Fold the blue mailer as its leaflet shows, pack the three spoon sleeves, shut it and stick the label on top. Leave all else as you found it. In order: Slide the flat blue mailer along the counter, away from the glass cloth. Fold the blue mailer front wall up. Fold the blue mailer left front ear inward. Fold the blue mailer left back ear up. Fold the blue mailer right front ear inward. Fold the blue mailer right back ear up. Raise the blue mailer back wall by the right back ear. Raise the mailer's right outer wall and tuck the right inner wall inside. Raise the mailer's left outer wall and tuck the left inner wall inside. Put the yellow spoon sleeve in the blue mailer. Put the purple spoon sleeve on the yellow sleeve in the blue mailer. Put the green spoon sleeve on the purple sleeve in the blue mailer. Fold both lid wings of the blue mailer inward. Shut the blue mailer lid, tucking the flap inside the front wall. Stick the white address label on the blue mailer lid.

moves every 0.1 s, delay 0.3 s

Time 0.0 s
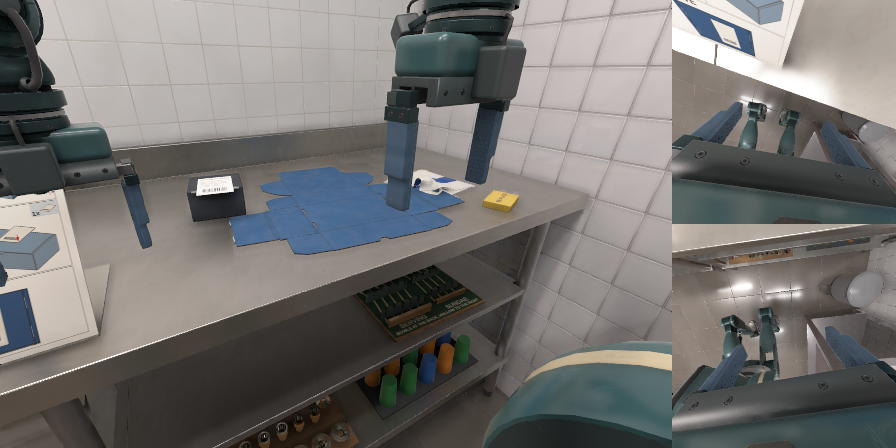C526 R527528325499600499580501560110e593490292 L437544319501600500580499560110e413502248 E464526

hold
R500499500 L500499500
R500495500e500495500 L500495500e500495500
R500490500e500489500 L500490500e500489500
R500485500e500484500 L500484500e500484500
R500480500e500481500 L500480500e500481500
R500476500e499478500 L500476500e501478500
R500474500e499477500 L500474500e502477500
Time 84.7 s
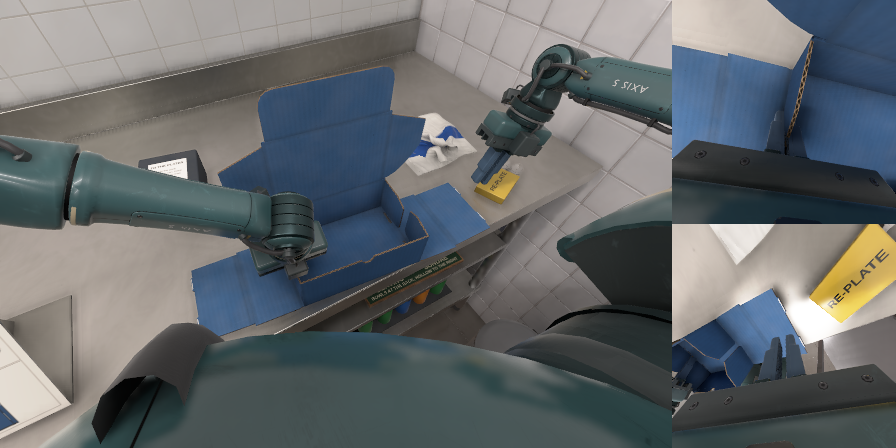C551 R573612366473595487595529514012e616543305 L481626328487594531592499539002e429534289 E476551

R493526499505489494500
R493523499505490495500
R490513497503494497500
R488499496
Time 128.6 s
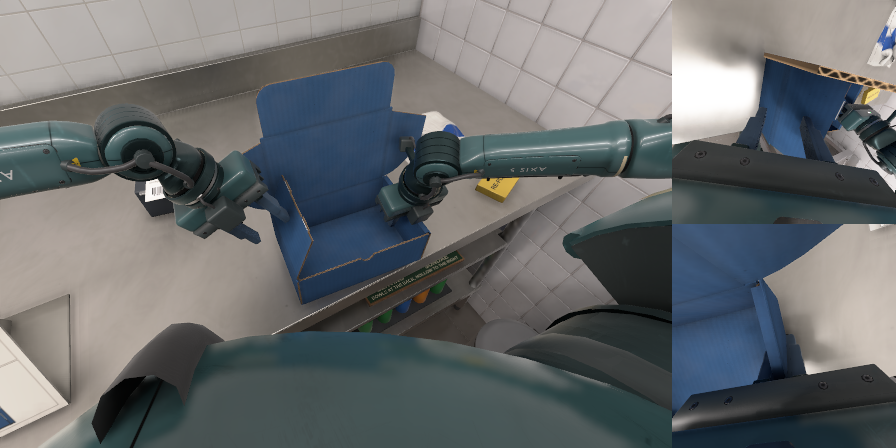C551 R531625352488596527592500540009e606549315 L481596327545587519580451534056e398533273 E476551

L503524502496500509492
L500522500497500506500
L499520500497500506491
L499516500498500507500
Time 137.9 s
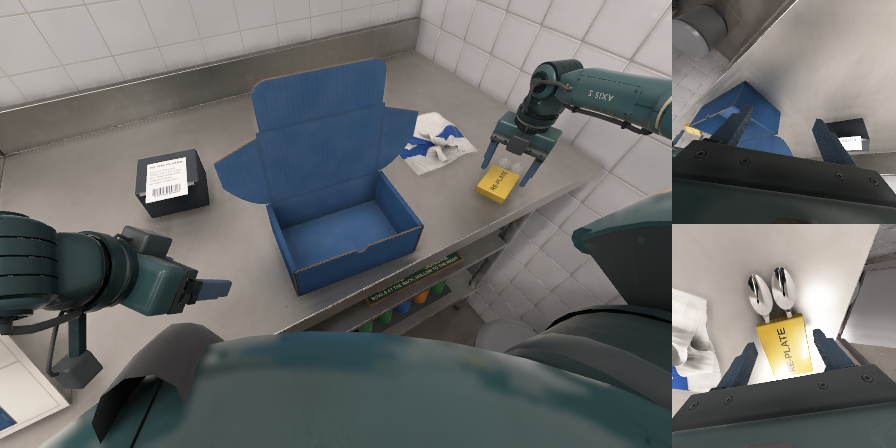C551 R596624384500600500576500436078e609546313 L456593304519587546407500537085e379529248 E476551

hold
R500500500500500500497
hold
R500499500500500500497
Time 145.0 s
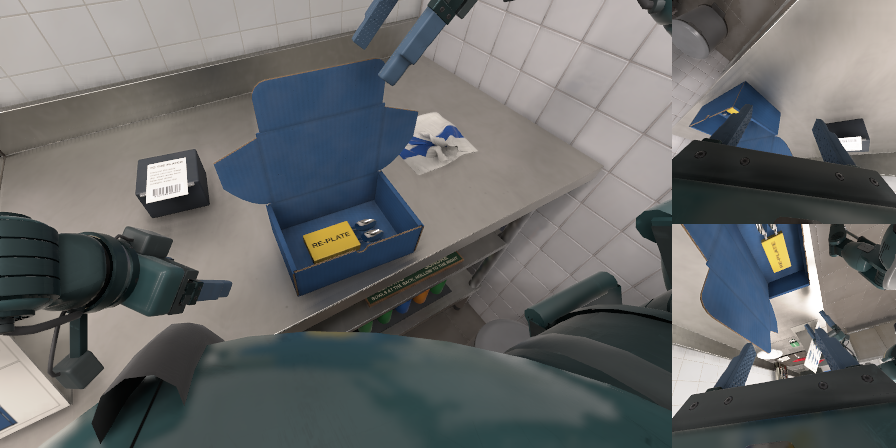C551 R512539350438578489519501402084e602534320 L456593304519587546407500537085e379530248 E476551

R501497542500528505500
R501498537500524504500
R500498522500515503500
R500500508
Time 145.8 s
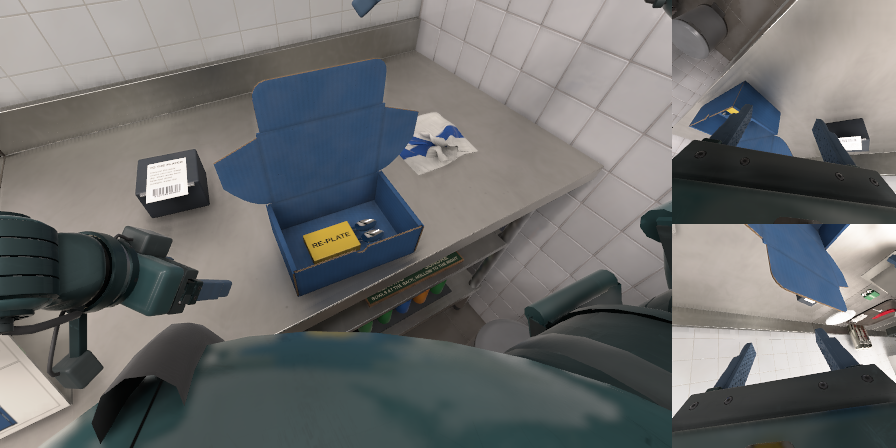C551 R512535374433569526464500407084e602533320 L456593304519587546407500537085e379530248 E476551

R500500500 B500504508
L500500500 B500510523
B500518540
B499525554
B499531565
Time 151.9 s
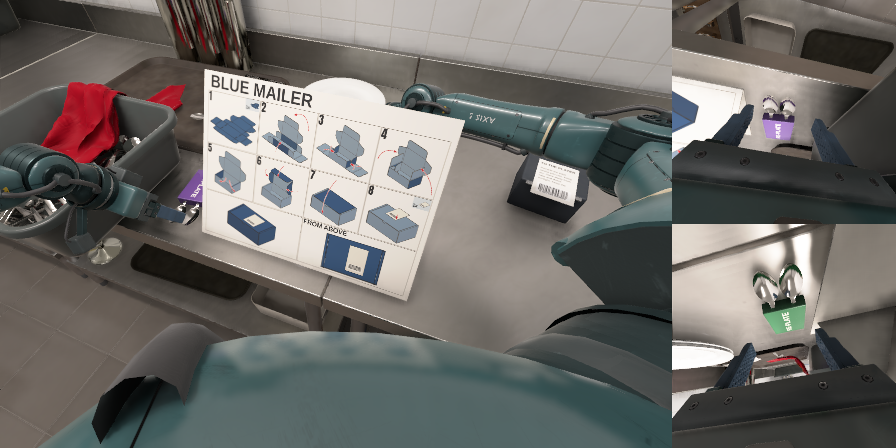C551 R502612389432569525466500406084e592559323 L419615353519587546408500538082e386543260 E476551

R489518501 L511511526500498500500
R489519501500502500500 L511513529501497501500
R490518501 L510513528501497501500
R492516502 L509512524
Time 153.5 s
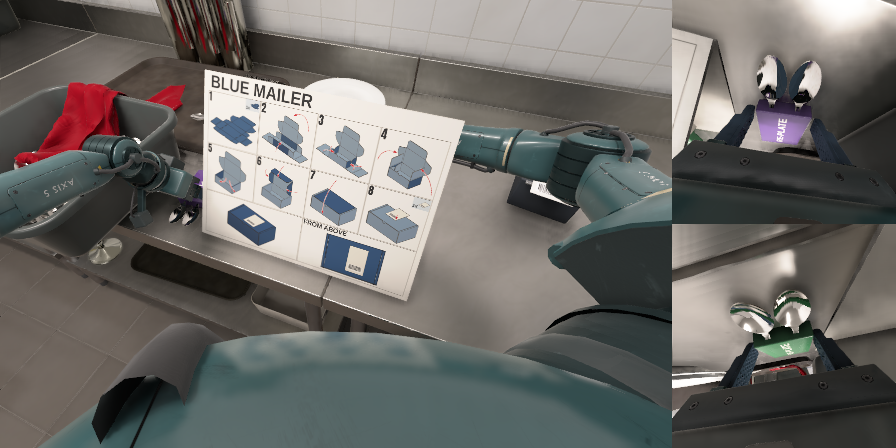C551 R495626390433570526464500407074e583566325 L427625373517587547406500534076e406554277 E476551

R500500500500500500497 L500500500500500500497
L500500500
R500500500500500500497 L500500500500500500497
hold
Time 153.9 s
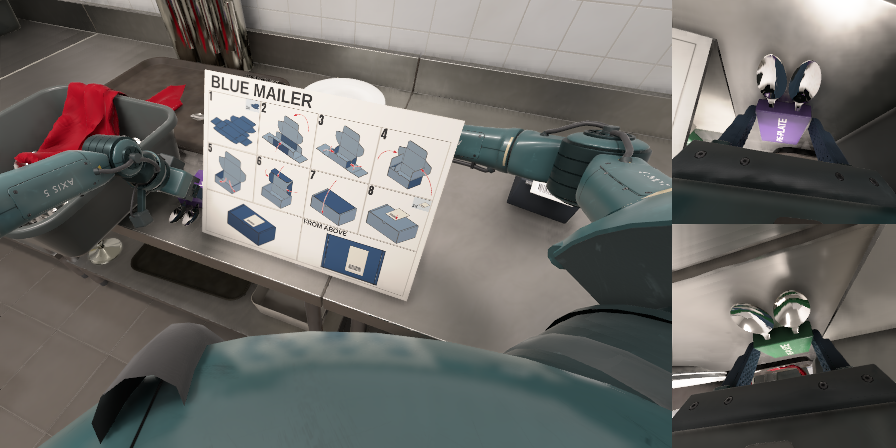C551 R495626390433570526464500407068e583566325 L427625373517587547406500534070e406554277 E476551

R500500500500500500497 L500500500500500500497
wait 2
R500499500
R501496500 L499496499
R504491500 L498492497
R511482500 L494485490
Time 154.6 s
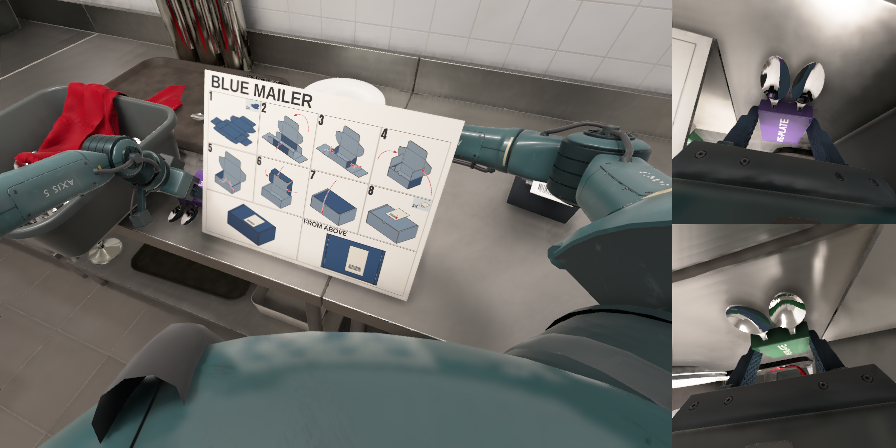C551 R495626390433570526464500407063e583566325 L427625373517587547406500534066e406554277 E476551

R517474499 L491481482
R522469498 L488479475
R522469498 L489482473e472480478
R515479499 L493490481e482487485
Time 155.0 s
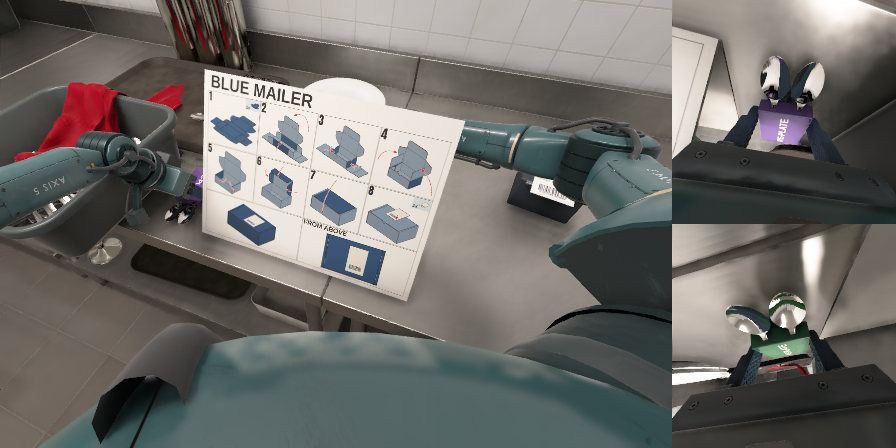C551 R498621390433570526464500407063e588562324 L425621370517587547406500534066e400549273 E476551

L498497492e493494493
R500500500
hold
hold
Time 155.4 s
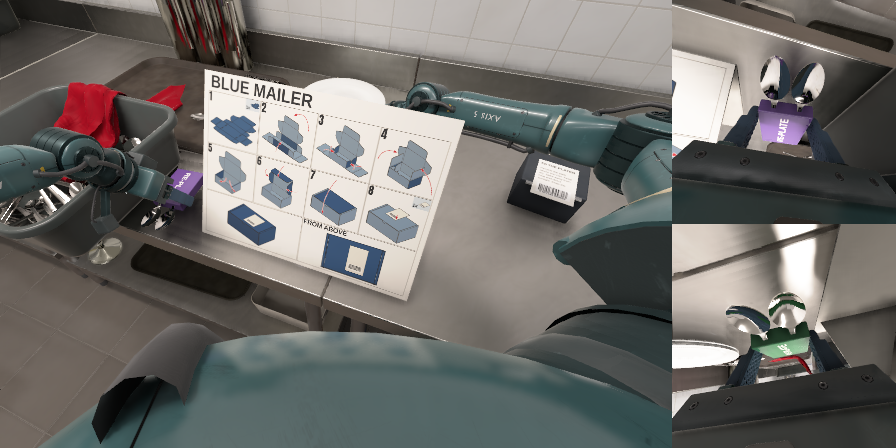C551 R505611390433570526464500407063e594558323 L421615362517587547406500534066e392543267 E476551

hold
R507488499 L497496489
R514475498 L493492476
R519459497 L488487462
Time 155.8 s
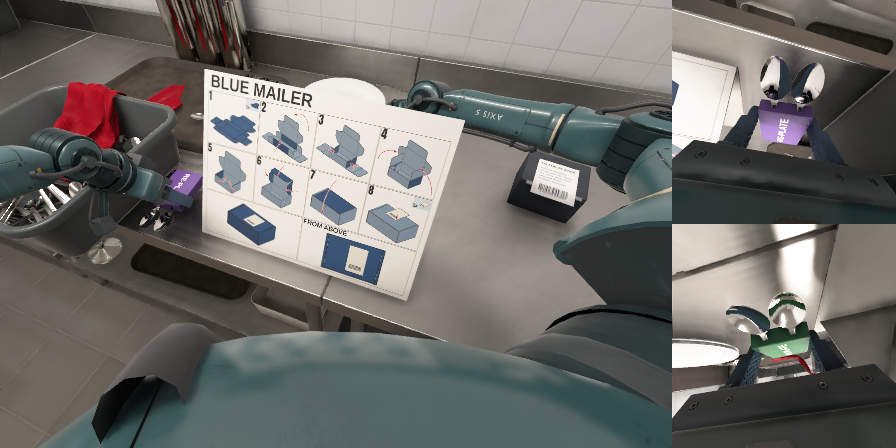C551 R505611390433570526464500407063e594558323 L421615361517587547406500534066e392543267 E476551

R519450496 L488485454
R516441497 L492482450
R513437497 L501481448500501499500
R509435497 L518481452499507500500
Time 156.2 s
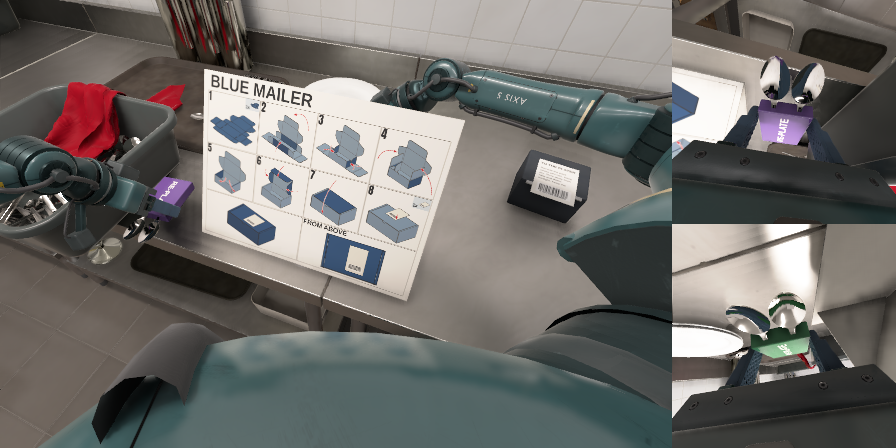C551 R512596389433570526464500407063e600552320 L417610348516587547406500534066e383538256 E476551

R507435497e503479500 L534481458498514500500e492487479
R506435496 L544481465498518501500e497487491
R506435494 L548481468498518500500e500489498
R504439484 L550482469499518500500e502490503
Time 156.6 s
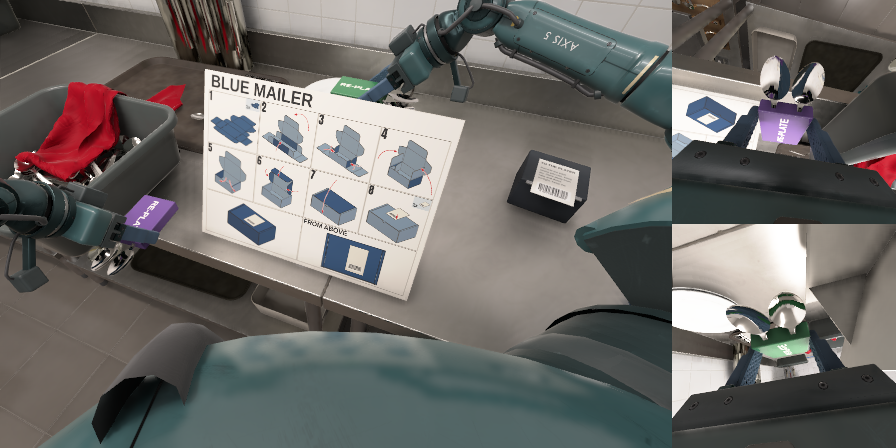C551 R516573388433570526464500407063e603546319 L421604330519587546408500539066e376534243 E476551

R502445474 L549482469500518499500e503490504
R500459464 L546483471500519499500
R499474459 L540485475500518499500
R498484462 L534487479500518499500
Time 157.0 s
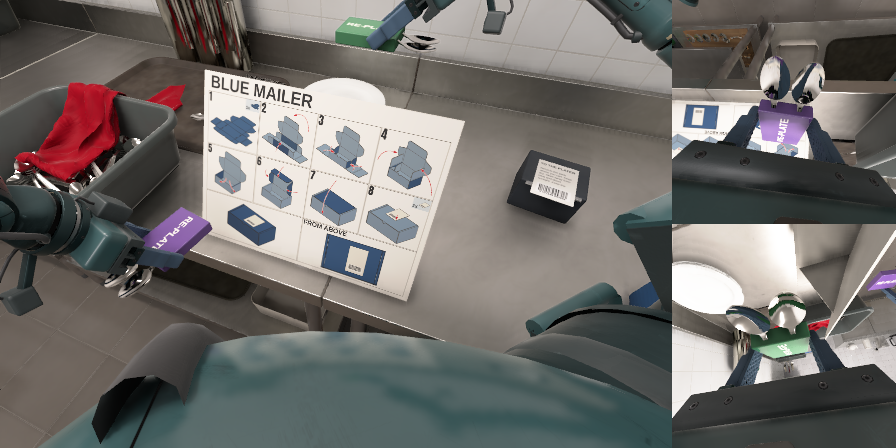C551 R518545382433570526464500407063e604536318 L443595315531588537423500564066e376529242 E476551

R498489470 L527490483501517499500
R499494482 L516494490501511499500
hold
hold
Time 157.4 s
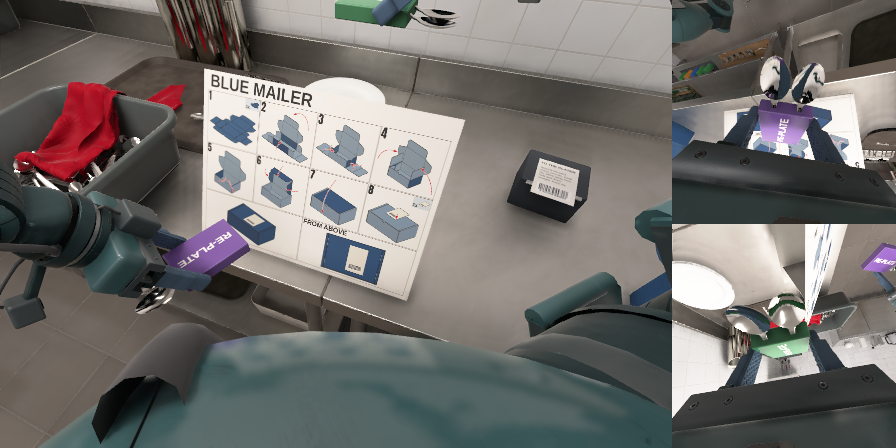C551 R517536367433570526463500407063e608534314 L457589306540587529442500581066e377526244 E476551

hold
hold
B500500499
B498498492
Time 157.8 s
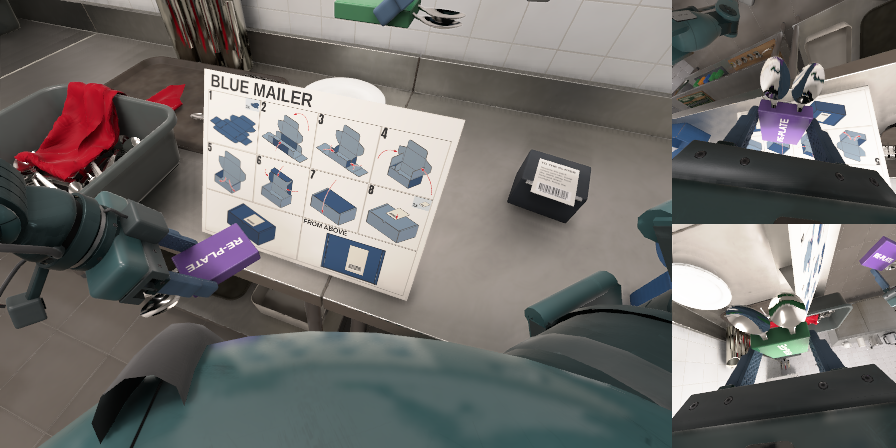C551 R517535365433570526464500407063e609534314 L459589305541587528445500583066e378527245 E476551

B494496479
B490493464
B487490450
B484488438
B481487430
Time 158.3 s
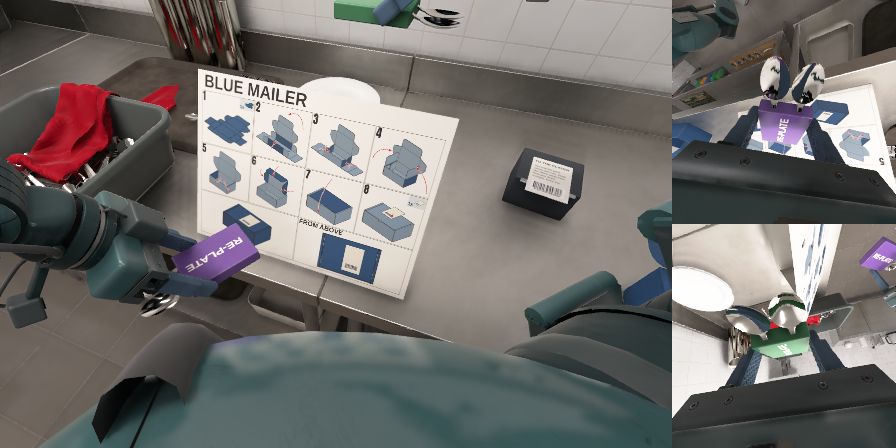C551 R517535365433570526464500407063e611534312 L459589305542587528445500583066e379527246 E476551

B479487425
B479487424
B480487426
B482487431
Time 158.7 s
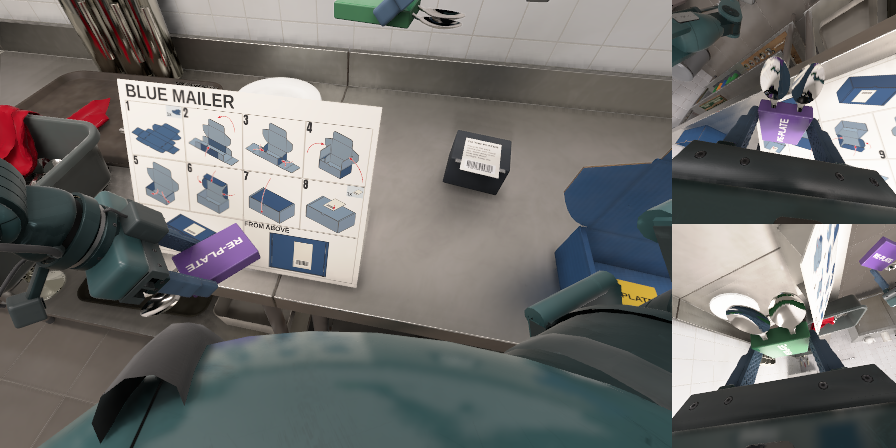C551 R517535365433570526464500407063e609534313 L459589305542587528445500583066e378527244 E476551

R499500500 B485489440
B488491452
B491494466
B495497482
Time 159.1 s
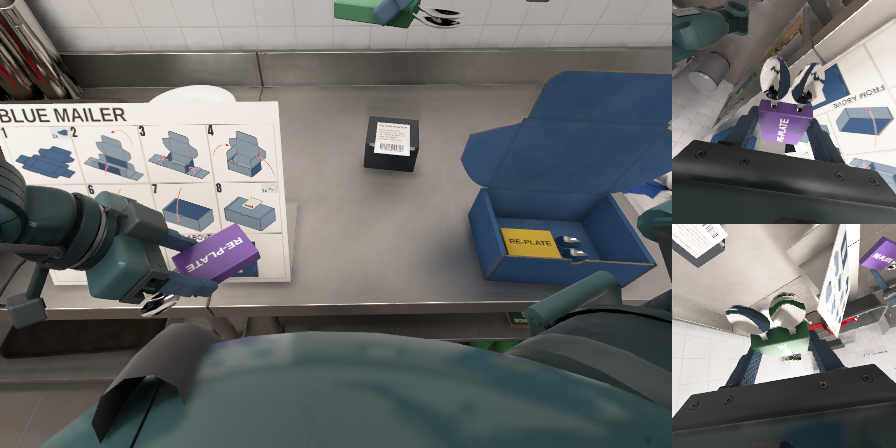C551 R517535365433570526464500407063e611534311 L459589305541587528445500583066e379527247 E476551

B499498491
B501495487
B502489473
B503483457
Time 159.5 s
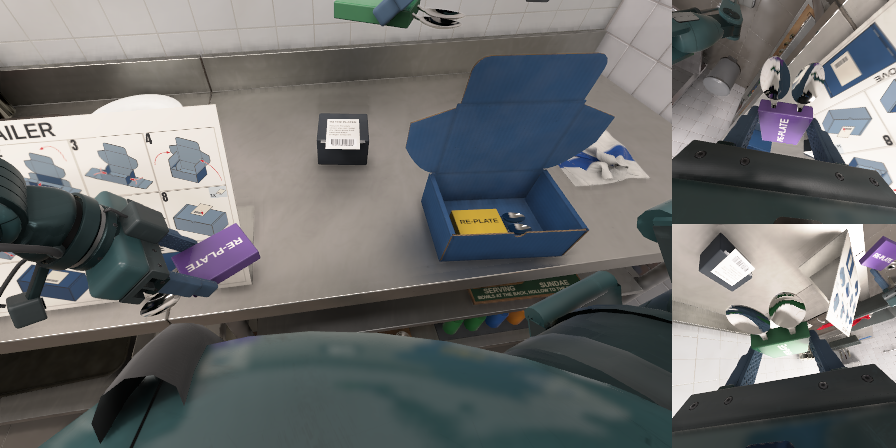C551 R517535365433570526464500407063e608534314 L459589305541587528445500583066e377527245 E476551

B503478444
B504475434
B504473427
B504471424
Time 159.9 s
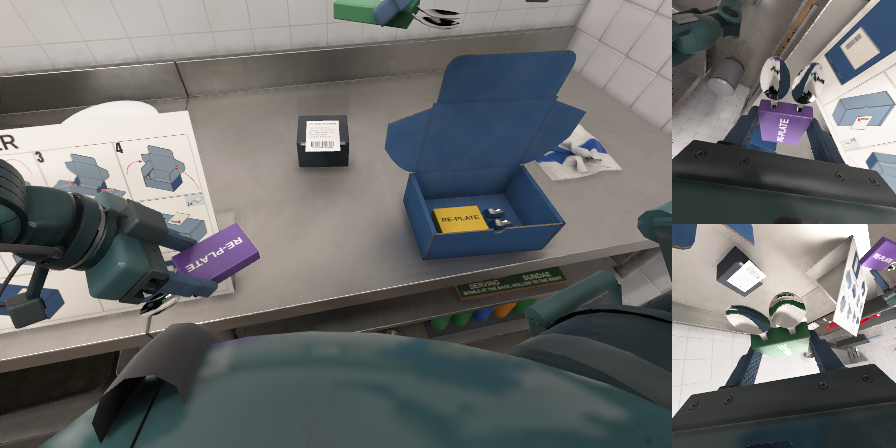C551 R517535365433570526464500407063e612534312 L459589305542587528445500583066e379527248 E476551

B504471424
B504473428
B503476435
B503479445
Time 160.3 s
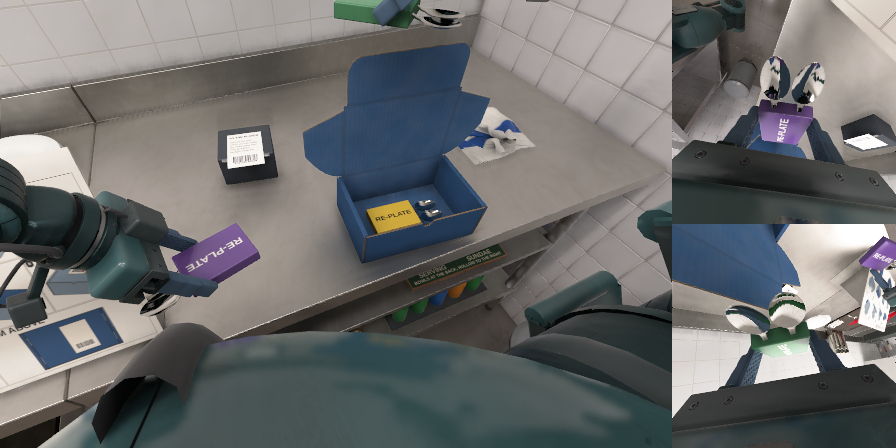C551 R517535365433570526464500407063e612534312 L459589305541587528445500583066e380527249 E476551

B502483456
B502489470
B501495486
hold
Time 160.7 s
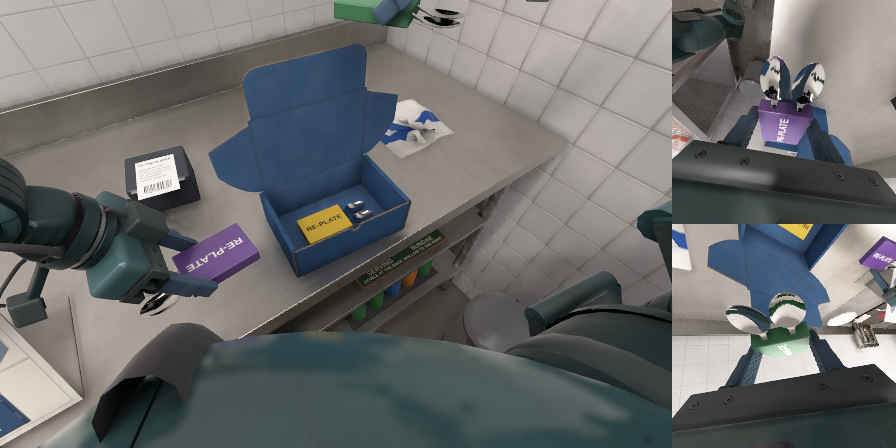C551 R517535365433570526464500407063e610534313 L459589305541587528445500583066e378527247 E476551

hold
hold
hold
R505511498500490498500 L508502512
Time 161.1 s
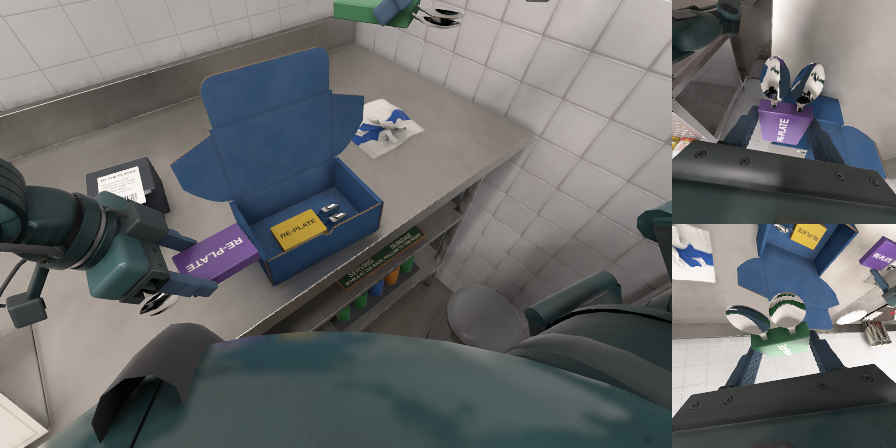C551 R517535365433570526464500407063e609534314 L459589305541587528445500583066e378527245 E476551

R509523496500479496500 L516504524
R515535496499474496500 L526506537
R517541497499473497500 L531506544
R516544497499473499500 L534507548e536503547
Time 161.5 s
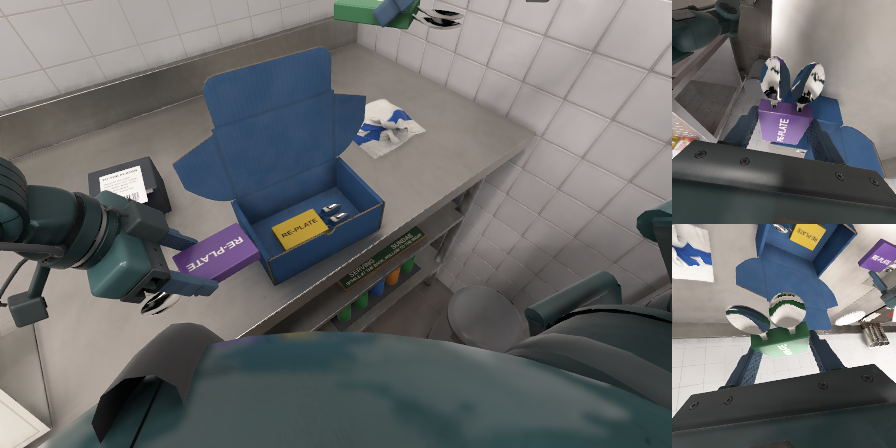C551 R518538365433571520472501404063e609535314 L461590308541587528445500583066e380527251 E476551

R512545499499473500500 L534507550
R508546501500473501500 L535509551501501500500
R505547503500473502500 L534511550
R503546504499474503500 L529523542
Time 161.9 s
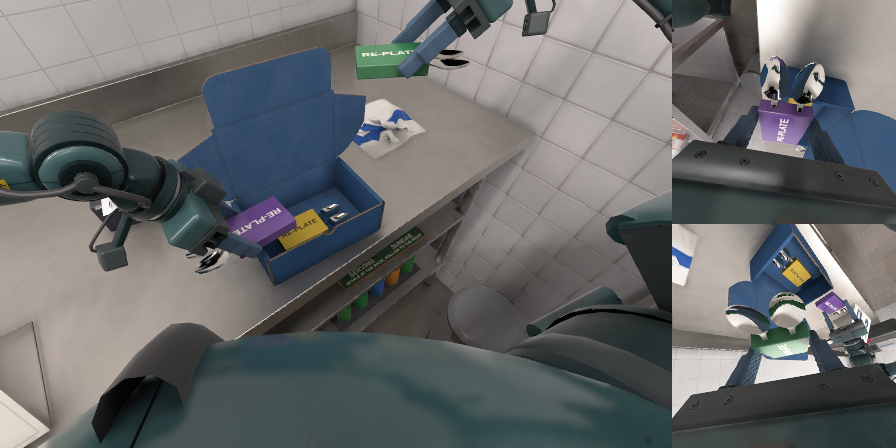C551 R525555363432573493510499401063e609539314 L474592326541587527445500583066e394529269 E476551

R502545505499476504500 L522534532
R500544506499484503500 L512542518
R499541507 L504541507
R499535507e492509504 L499535500
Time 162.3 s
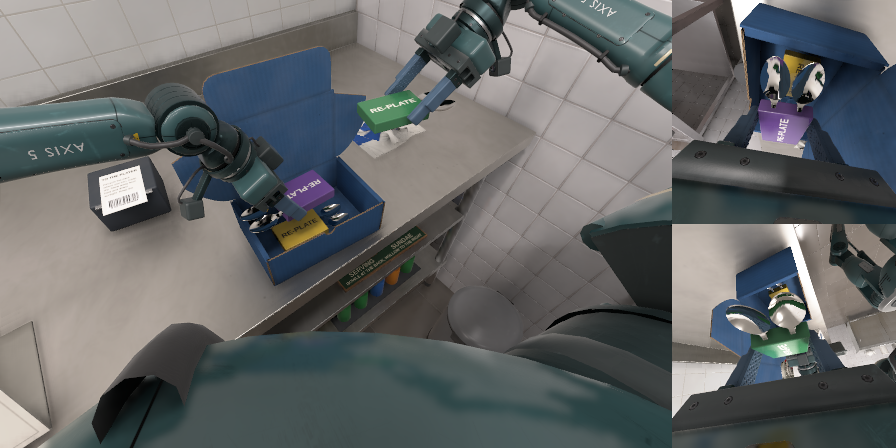C551 R527574364438571467546499411063e600546320 L487599344542587527446500584066e410537281 E476551

R500527506e495505502 L499526499
R500516504 L499518499
R500506502 L499513499
L499507499
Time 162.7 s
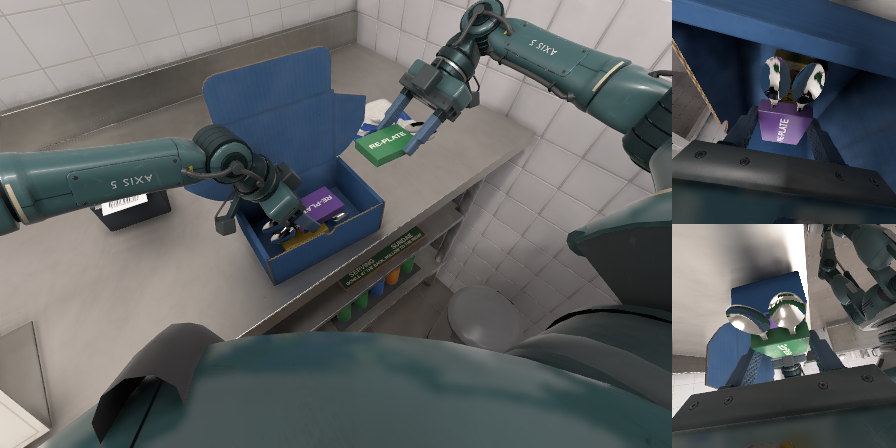C551 R527590367440569460555499416063e596551323 L489615347542587527445500584066e414546283 E476551

hold
hold
hold
hold
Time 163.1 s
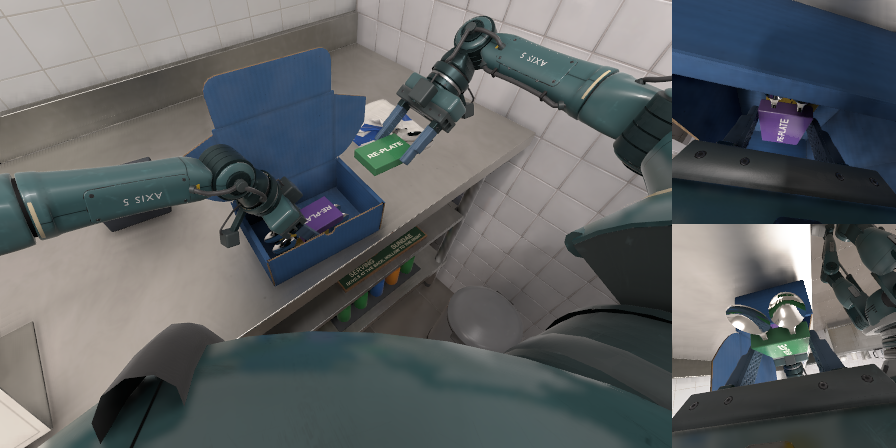C551 R527594368440569461554500416063e596552323 L489619347542586528445500584066e414548283 E476551

hold
R499500500
hold
hold
hold
L500502500500500501514
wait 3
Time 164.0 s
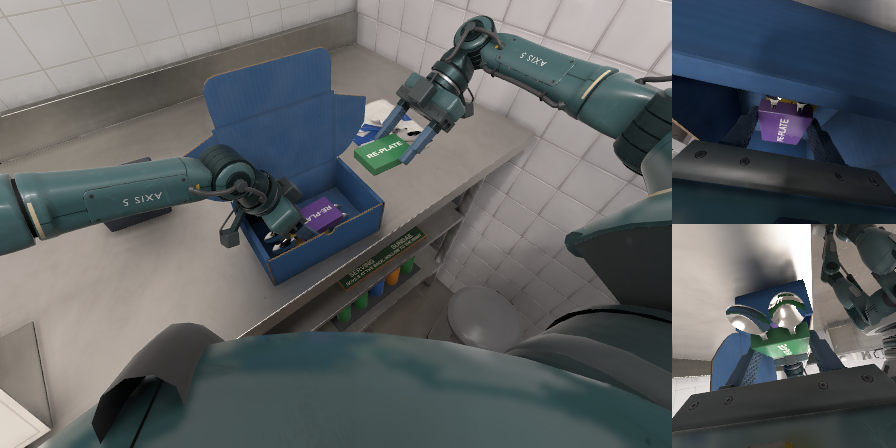C551 R526594368440569461554500416063e596552323 L489620347542587528445500584070e414548283 E476551

L499499500500500500504
L500498500
L498490499
L496477497
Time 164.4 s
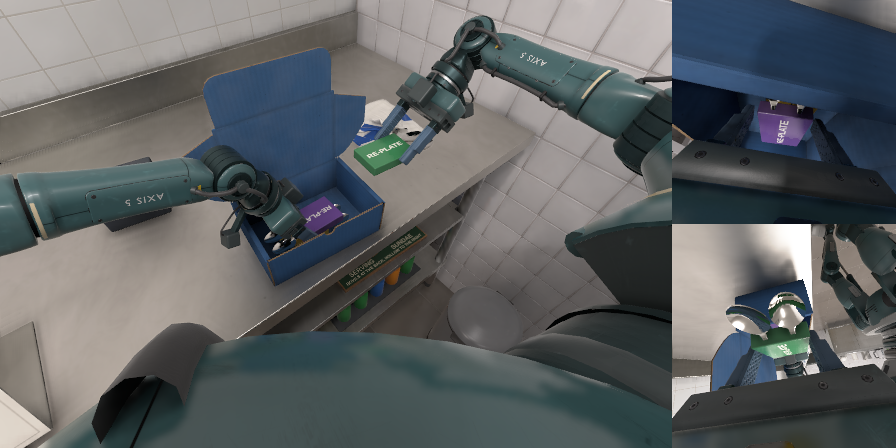C551 R526594368440569461554500416063e596552323 L489620347542587528445500584084e415548283 E476551

R493500496 L491461494
R481502490 L487449491
R467504483 L479445486498500501497
R457506478 L471447479496500505496e476462483
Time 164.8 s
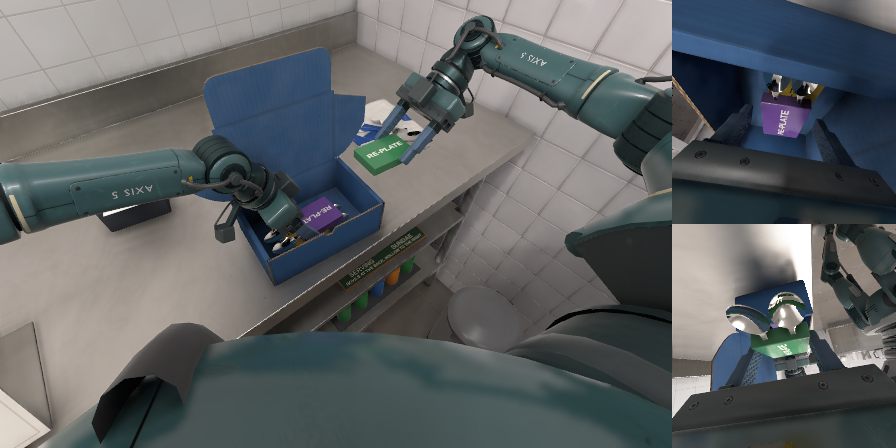C551 R525594367440569461554500416063e595552323 L487611346541587528445499584084e411543281 E476551

R451506474 L464452474495500507500e476461479
R449507473 L459455471495500508497
R449510473 L455457478494500508500
R451515475 L452458491494500508497
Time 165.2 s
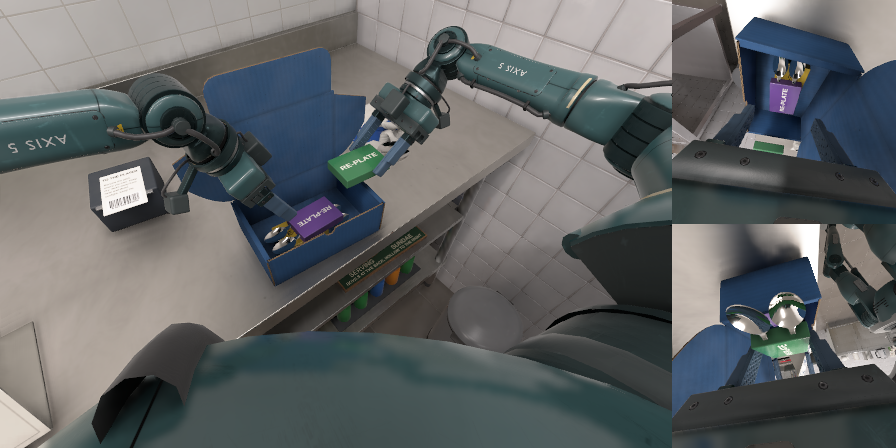C551 R509596359440569461554500416063e593554324 L476589338536590525445499584080e401528275 E476551

R461524479 L451462505494500509500
R476533487e486512503 L453467516494500509497
R489535495 L459473520494500509500
R496530499 L467478519494500508497
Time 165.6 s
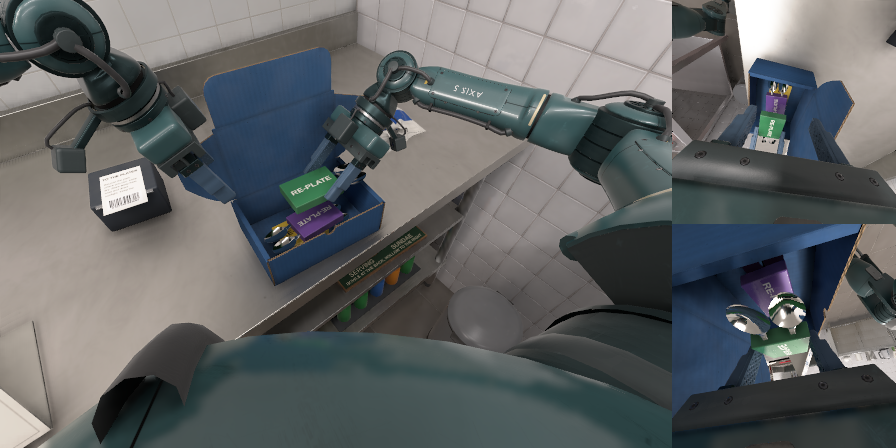C551 R491600349440569460555500416063e587557327 L459574333527594519445499584074e395519267 E476551

R499522500501500500500 L478485513495500506500
R500517500 L489494505498500504497
R500510500 L497499501
L500500500500500500497
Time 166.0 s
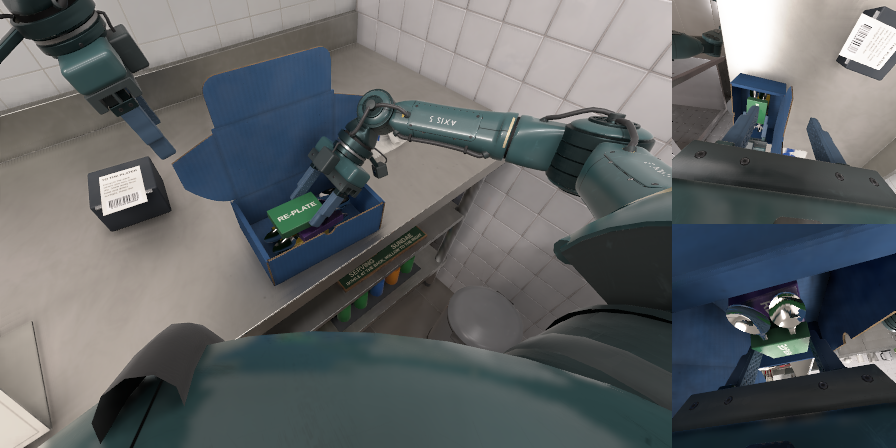C551 R486614346440569461555500416063e582563327 L443562340516598510446500584068e399513269 E476551

L500500501500500500500
L500501501500500500497
hold
L500500500500500500497
